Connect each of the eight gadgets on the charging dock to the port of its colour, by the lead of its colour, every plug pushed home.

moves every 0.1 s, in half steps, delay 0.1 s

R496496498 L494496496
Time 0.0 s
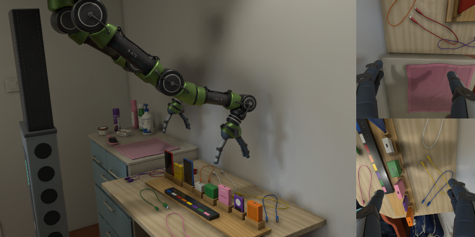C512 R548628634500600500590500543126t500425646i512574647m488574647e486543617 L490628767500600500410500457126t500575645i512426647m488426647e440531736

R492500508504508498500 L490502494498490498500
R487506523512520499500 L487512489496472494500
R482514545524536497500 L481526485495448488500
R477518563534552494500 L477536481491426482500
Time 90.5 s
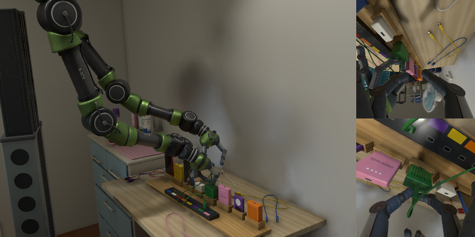C512 R525654631537588529414521547051t500488643i512604628m488508641e424569582 L534639649521578440598488518067t500521645i512397628m488478646e428559678

R497514496498496500500
R498518498500502502500
R496518499500508502500
R496514499500504500500
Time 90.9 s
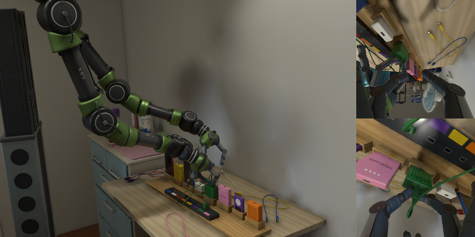C512 R525655631537588529414521547051t500487642i512604628m488508640e425569583 L534639649521578440598488518067t500521645i512397628m488478646e428559678

R497516496498498500500
Rt500501505
R497514496498500502500t500506504
R497506496t500511503
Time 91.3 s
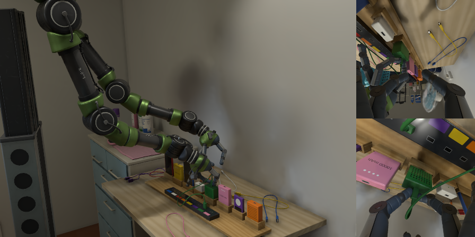C512 R525656631537588529414521546053t500485645i512604628m488506639e425569583 L534639649521578440598488518067t500521645i512397628m488478646e428558678

R497498496t500512502
R497500496t500514499
R498502498t500515494
hold
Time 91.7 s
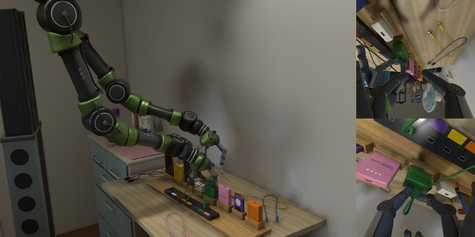C512 R525654631537588528414521547052t500486650i512604628m488507641e424569582 L534639649521578440598488518067t500521645i512397628m488478646e428558678

hold
hold
hold
Rt500483499m500513500
Rt500485497m500511498
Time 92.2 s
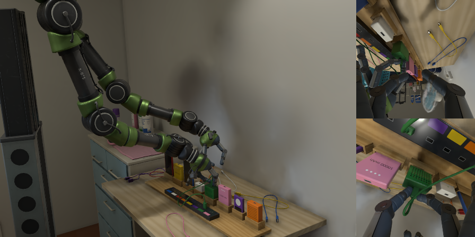C512 R525655631537588528414521547052t500486649i512604628m488507641e424569582 L534639649521578440598488518067t500521645i512397628m488478646e428559678

Rt500486497m500511498
Rt500494498m500514502
Rt500503500m500506505
Rt500506500m500500504
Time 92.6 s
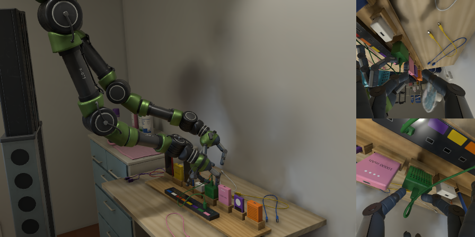C512 R525655631537589528414520547073t500471646i512604628m488519639e424569583 L534639649521578440598488518067t500521645i512397628m488478646e428559678

Rt500507500m500497504
Rm500499503
hold
Rt500502499
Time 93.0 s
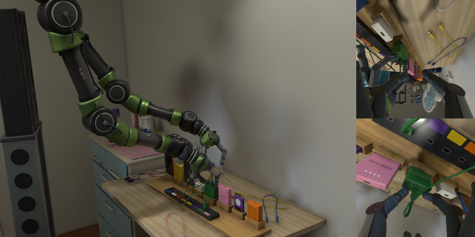C512 R525655631537589528414521547066t500479646i512604628m488521646e424569583 L534639649521578440598488518067t500521645i512397628m488478646e428559678

Rm500500501
Rm500500502
Rm500500503
hold
R500498498500504502500m500502502
R502494498501510504500m500503501
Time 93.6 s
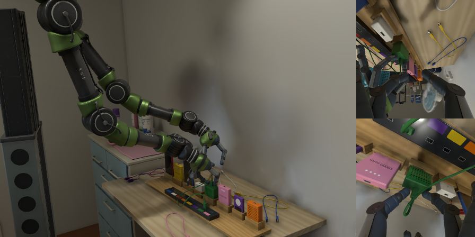C512 R525655631537589529414520547065t500480645i512604628m488520648e424569582 L534639649521578440598488518067t500521645i512397628m488478646e428559678

R502492498501512506500m500504499
R502492500501510504500m500504497
Rm500501498
R498496498m500499499
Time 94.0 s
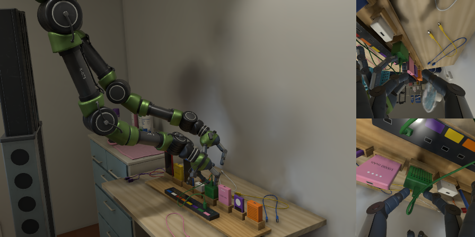C512 R526654630536589527417518552066t500480645i512604628m488523646e425569583 L534639649521578440598488518067t500521645i512397628m488478646e428559678

hold
hold
hold
hold
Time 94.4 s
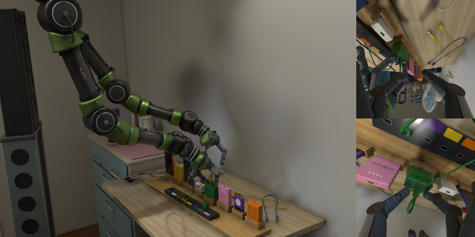C512 R526654630536589527417518553066t500480645i512604628m488522646e425569583 L534639649521578440598488518067t500521645i512397628m488478646e428559678

Rt500508500m500484498
R498498500m500478491
Rm500478490
Rm500479488
Rt500505499m500480487
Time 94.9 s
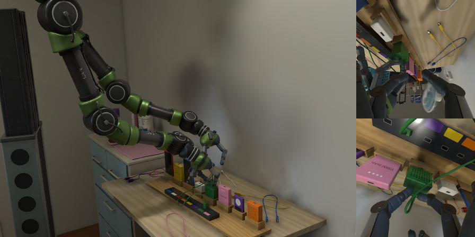C512 R526654630536589527417518552054t500485646i512604628m488507641e425569583 L534639649521578440598488518067t500521645i512397628m488478646e428559678

Rt500509499m500480487
Rt500513497m500480487
Rt500517495
Rt500520493m500480487
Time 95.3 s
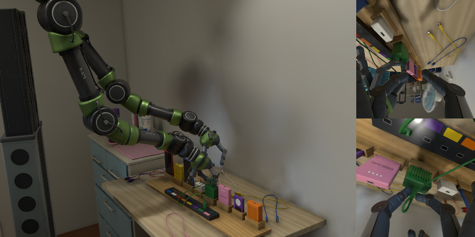C512 R525654630536589527417518552053t500484647i512604628m488506641e425569583 L534639649521578440598488518067t500521645i512397628m488478646e428559678

Rt500522490
hold
hold
R496510501493502493500
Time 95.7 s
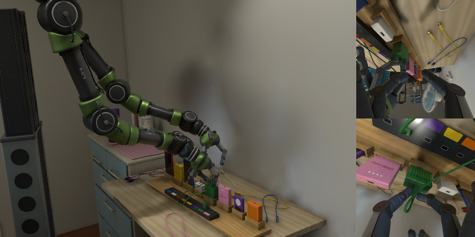C512 R526654630536589527417518552052t500487646i512604628m488508641e425569583 L534639649521578440598488518067t500521645i512397628m488478646e428559678

R493518505488506488500
R491520506488512488500
R490518502493514493500
R494518499498506498500t500501499
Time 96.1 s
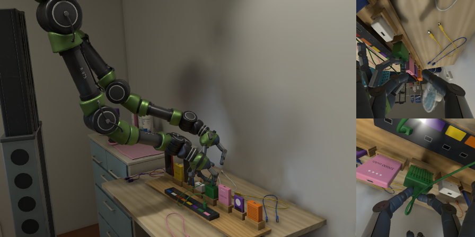C512 R525654631543588520420526555052t500487646i512604628m488508641e426568586 L534639649521578440598488518067t500521645i512397628m488478646e428558678

R495516497498498500500t500502498
Rt500505497
R499510494498500500500t500512495
R499500494t500518494
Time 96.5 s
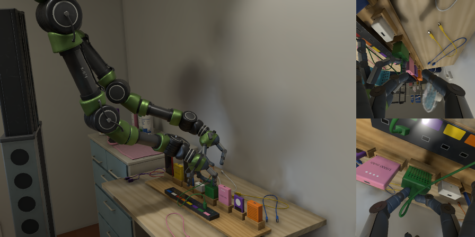C512 R525656632543588520421527555055t500481646i512604628m488503638e426568586 L534639649521578440598488518067t500521645i512397628m488478646e428558678

R499492492500502502500t500523492
R499490494
hold
hold
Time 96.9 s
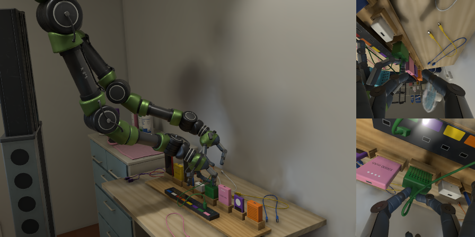C512 R525655631543588520421526555053t500485646i512604628m488506640e425569585 L534639649521578440598488518067t500521645i512397628m488478646e428559678

Rt500505498
Rt500507497
Rt500510496
Rt500516494
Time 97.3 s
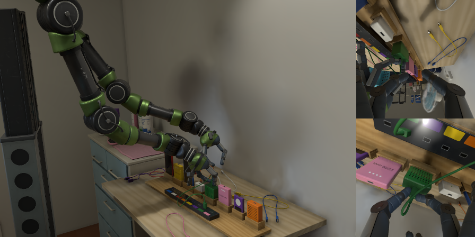C512 R525655631543588519421526555054t500482647i512604628m488504640e425569585 L534639649521578440598488518067t500521645i512397628m488478646e428559678

Rt500521492
Rt500525489
R498498498
R498504498497496496500
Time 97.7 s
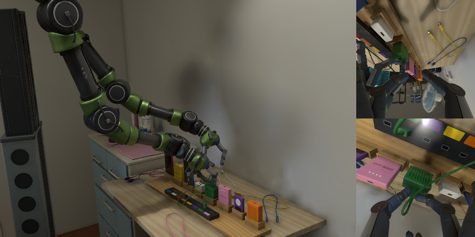C512 R525655631543588519421526555053t500485646i512604628m488506640e425569585 L534639649521578440598488518067t500521645i512397628m488478646e428559678

R498510498493494497500t500503499
R496514501493500497500t500504498
R494514499496508499500t500507497
R497514496498506498500t500513495
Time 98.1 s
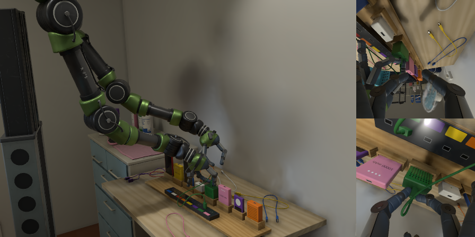C512 R524655632544588518421529554055t500482647i512604628m488504639e426568587 L534639649521578440598488518067t500521645i512397628m488478646e428559678

R499512494500498500500t500519493
R501512494t500525490
R499510494500500502500
R497502494
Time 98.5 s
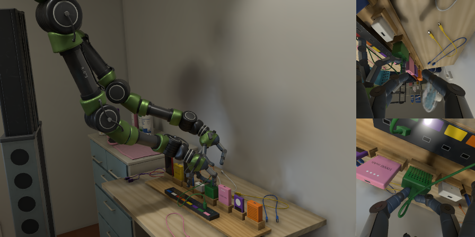C512 R525656632545587518421530554054t500483647i512604628m488504639e426568587 L534639649521578440598488518067t500521645i512397628m488478646e428558678

R495494495
R495494495
R495494497
hold
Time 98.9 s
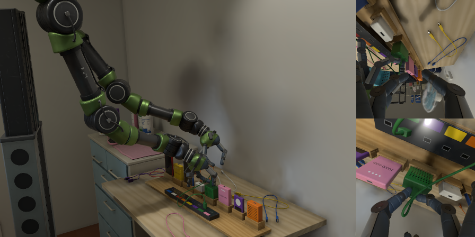C512 R525655631544588517421529555053t500485646i512604628m488506640e425569586 L535639649521578440598488518067t500521645i512397628m488478646e428559678

hold
hold
hold
hold
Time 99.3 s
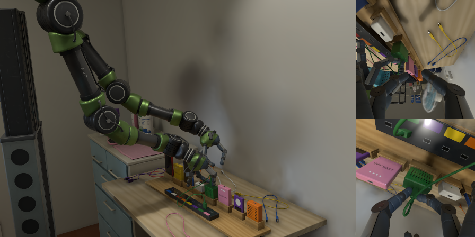C512 R524655631544588517421529555052t500486646i512604628m488507640e425569586 L534639649521578440598488518067t500521645i512397628m488478646e428559678

Rt500487499m500515502
Rt500483498m500514501
Rt500484497m500514500
Rt500492499m500515502
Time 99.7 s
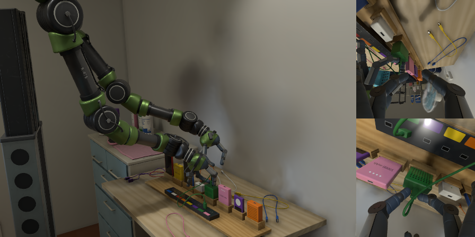C512 R524655631544588517421529555069t500474645i512604628m488517641e425569586 L534639649521578440598488518067t500521645i512397628m488478646e428559678

Rt500504501m500506504
Rt500508502m500500504
Rt500508501m500496503
Rm500495503
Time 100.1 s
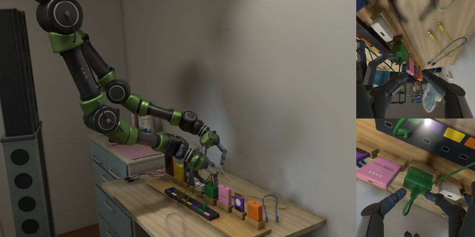C512 R524655631544588517421529555071t500476645i512604628m488524645e425569586 L534639649521578440598488518067t500521645i512397628m488478646e428559678

Rm500493503
Rm500494503
Rm500497502
Rm500503501
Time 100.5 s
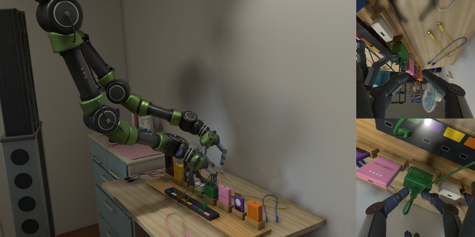C512 R524655631544588517421529555064t500479645i512604628m488516648e425569586 L534639649521578440598488518067t500521645i512397628m488478646e428559678

Rm500509499
Rm500510497
R493492497502504498500m500510497 L505484503504506497500
R484476491505514495500m500511497 L516460507508516488500
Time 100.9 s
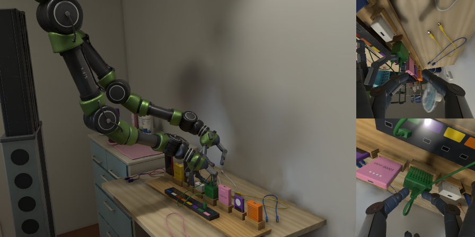C512 R524655631544588517422529555066t500479645i512604628m488521645e425569586 L534639649521578440598488518067t500521645i512397628m488478646e428559678

R468450493512524490500m500505499 L526426510518536477500
R447424499524532484500m500498502 L528396507532558464500
R430404516533530482500m500494503 L517386493541576456500
R416390531539524481500t500501500 L495394472549586453500
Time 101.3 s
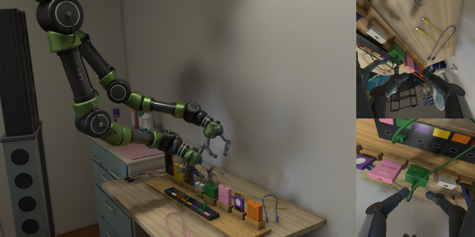C512 R517644631554582519434527570069t500479645i512604628m488525646e414571579 L539624650519583448594470486067t500521645i512397628m488478646e429558679

R410382544544512482500 L473418448549592453500
R405382551546502484500 L455442427547594453500
R405384551544492486500m500499500 L439462409545596454500
R407386547543484490500 L430478399541598456500
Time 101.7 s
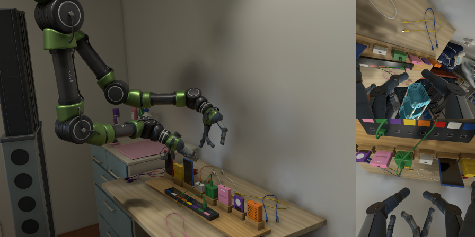C512 R502624639562569536439514578066t500479645i512604628m488522647e402573568 L533613639519591464560460431067t500521645i512397628m488478646e426560675

R409392536539478493500 L426486389539598455500
R415400523538476495500 L423492385535598455500
R422412507532476496500 L426492381533596454500
R430422492528478499500 L430488380530596450500
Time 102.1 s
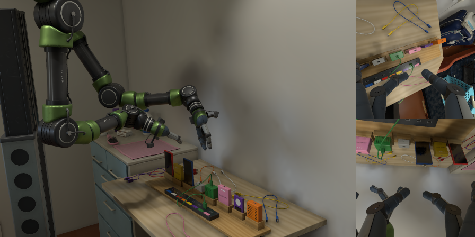C512 R487606644558557558430500571066t500480645i512604628m488521647e393571554 L521611620526592472500471404067t500521645i512397628m488478646e421562669

R441436474523482502500 L439480383527596447500
R450450458519486505500 L450470385523596443500
R460466444516492507500 L462458387520596440500
R464480435514496510500 L473444389517594436500
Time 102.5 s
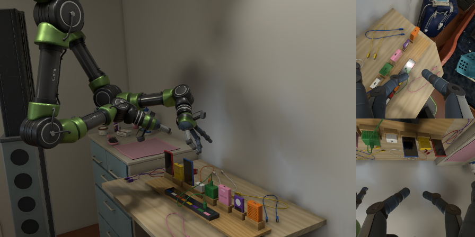C512 R478597638551551569424490564066t500480645i512604628m488521647e383567543 L512607600540586467442496419067t500521645i512397628m488478646e419562662

R470490430510500512500 L479432394515592434500
R473498428509504515500 L484422397512588431500
R474502433509506515500 L486416399512586429500
R476504443509506517500 L485414401511582425500
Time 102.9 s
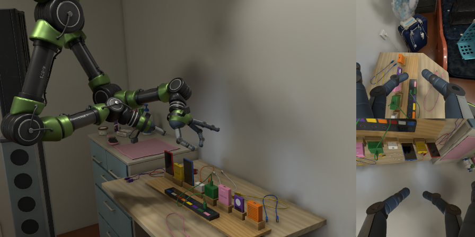C512 R474596626548551572426479564066t500480645i512604628m488521647e371561539 L510594581550571450414532460067t500521645i512397628m488478646e420560656

R477502461509504515500 L480418406512578427500
R478496481510500510500 L473430413510570431500
R482490499509494507500 L467448429508558442500
R486486513509492503500 L466468445506544454500
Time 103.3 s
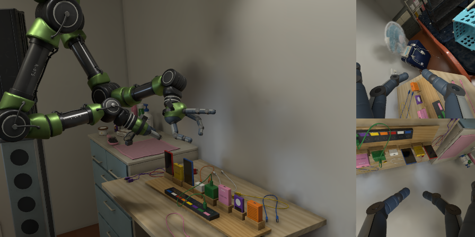C512 R470596621545550574428471564066t500480645i512604628m488521647e364559539 L507582567551555434424565495067t500521645i512397628m488478646e421559651

R489486518506492499500 L473484464505528471500
R492490514 L483494483
hold
L496498501500502498500
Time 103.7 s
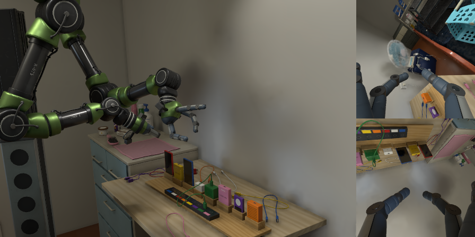C512 R469594623542548577426469560066t500480645i512604628m488521647e363558539 L503579560548549427436576509067t500521645i512397628m488478646e419559648

hold
hold
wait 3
R497500505
R497500507 L497500505
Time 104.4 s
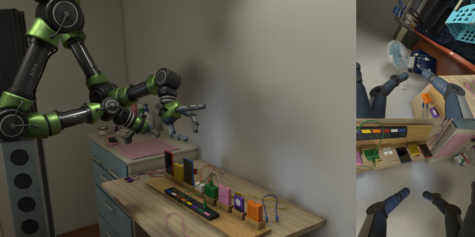C512 R469594623542548577426469560066t500480645i512604628m488521647e363558539 L503579560548548427437577509067t500521645i512397628m488478646e419559649

hold
hold
hold
hold
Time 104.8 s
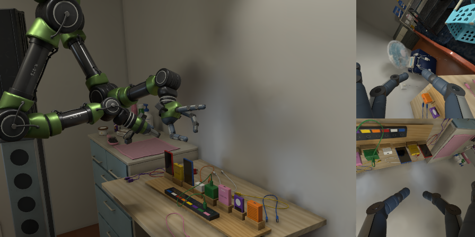C512 R469594624542548577426469560066t500480645i512604628m488521647e364559539 L503580561548548427437577509067t500521645i512397628m488478646e419559649

R496504501 L496502503
R496512501e498512502 L496510503e500512500
R496522501e498524502 L496522503e500524500
R496532503e498538502 L496532503e500538500
R496542503e500546502 L498542500e500546500
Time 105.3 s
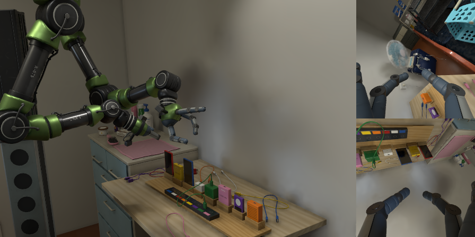C512 R469597624542548577426469560066t500480645i512604628m488521647e364562539 L503583561548548427437577509067t500521645i512397628m488478646e418562649

R496552503e500552502 L498552500e500552500
R496562503500500500500e500554502 L498560500e498556500
R498564502e500554502 L496562503e498556502
R498560502e500554502 L496558503e498554502
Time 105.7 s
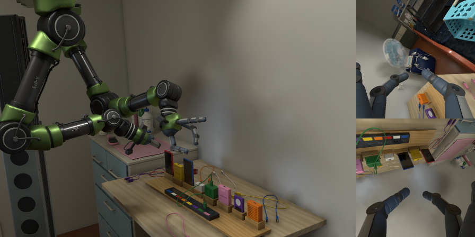C512 R469608624542548577426469560066t500480645i512604628m488521647e364571539 L503593561548548427437577509067t500521645i512397628m488478646e418571649

R498554502e498552502 L496552503e498554500
R496552503e498552500 L498550502e500552500
R496548501e498552500 L498548502e500552500
R496550501e498552500 L498550500e500552500
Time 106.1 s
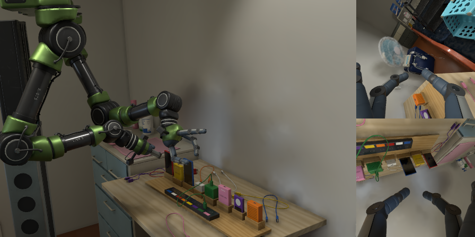C512 R469616624542548577426469559066t500480645i512604628m488521647e364578539 L503602561548548427437577509067t500521645i512397628m488478646e418578649

R498552500e498552500 L496550501e498554500
R498552502e500552500 L496550501e498554500
R498552502e500552502 L496552503e498554500
R496550503e500552500 L498550502e500552500
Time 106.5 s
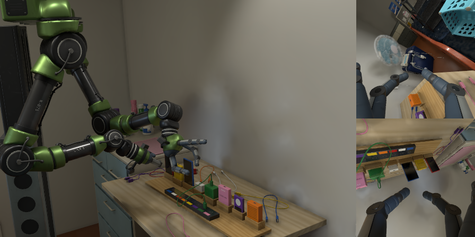C512 R469626624542548577426469560066t500480645i512604628m488521647e364589539 L503612561548548427437577509067t500521645i512397628m488478646e418589649

R496548503e500552500 L498548502e500552500
R496550503e500552500 L498550502e500552500
R498550502e498552500 L496548503e500552500
R498552500e498552502 L496550503e498552500
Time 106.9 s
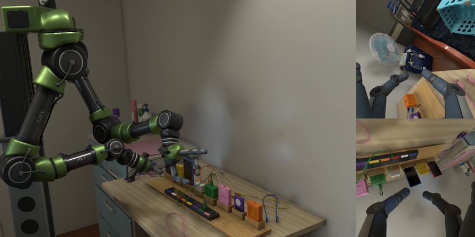C512 R469635624542548577426469560066t500480645i512604628m488521647e364598539 L503621561548548427437577509067t500521645i512397628m488478646e418598649

R498552500e498552500 L496550503e498552500
R496552501e498552500 L498552500e500552500
R496550503e500552500 L498550500e500552500
R496548503e500552500 L498548500e500552500
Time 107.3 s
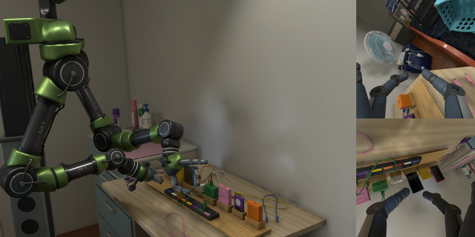C512 R469644624542548577426469560066t500480645i512604628m488521647e364607539 L503630561548548427437577509067t500521645i512397628m488478646e418607649

R498548502e500552500 L496548503e500552500
R498548502e500552502 L496548503e500552500
R498550502e498552502 L496548503e500552500
R498552502e498552500 L498550502e500552500
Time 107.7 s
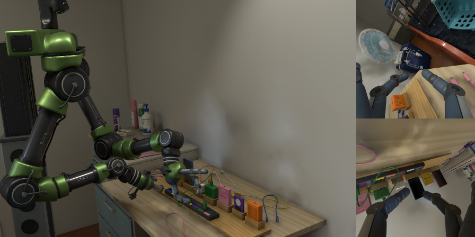C512 R469652624542548577426469560066t500480645i512604628m488521647e364613539 L503637561548548427437577509067t500521645i512397628m488478646e418614649

R496550501e498552500 L498548500e500552500
R496542501e498552500 L498542500e502552500
R496532501e498546500 L498532500e502546500
R498522502e500532500 L496520503e500532500
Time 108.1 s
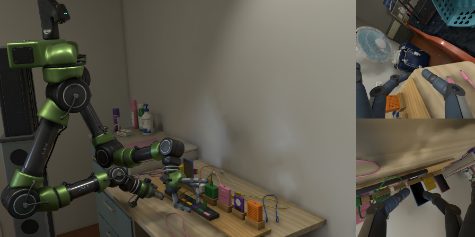C512 R469660624542548577426469560066t500480645i512604628m488521647e364625539 L503646561548548427437577509067t500521645i512397628m488478646e419625649

L496510503
hold
hold
hold
hold
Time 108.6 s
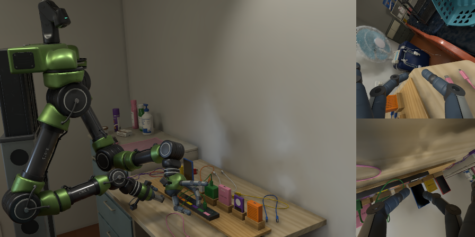C512 R469662624542548577426469560066t500480645i512604628m488521647e364626539 L503647561548548427437577509067t500521645i512397628m488478646e418627649

hold
R486496502507498503500 L493514493509498515500
R476492502515496505500 L483532487520496533500
R464490504524494510500 L470552479534492553500
R460488503528492509500 L457562477544486565500
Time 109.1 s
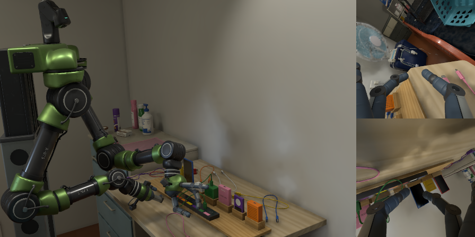C512 R467661624540545580426464557066t500480645i512604628m488521647e361625539 L501651559543558431428568513067t500521645i512397628m488478646e423623644

R462488505524494508500 L446556483549484569500
R470488503519496505500 L442542492546486563500
R480492503513496502500 L451530500537490546500
R489496504508498501500 L464524504524496530500
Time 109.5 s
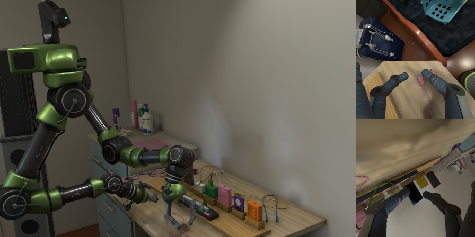C512 R461659625536535587426454549066t500480645i512604628m488521647e355622539 L492661557520586453407532519067t500521645i512397628m488479646e431611634

L480516503513498516500
L490508504
hold
hold
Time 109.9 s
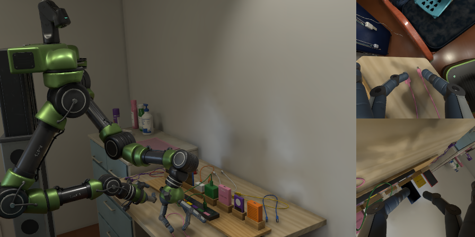C512 R460659625535533588426452547066t500480645i512604628m488521647e355621539 L489664557511591461404520520067t500521645i512397628m488478646e433608631

L496518501500502500500
L494538499
L492550499500504500500
L492550499500504498500
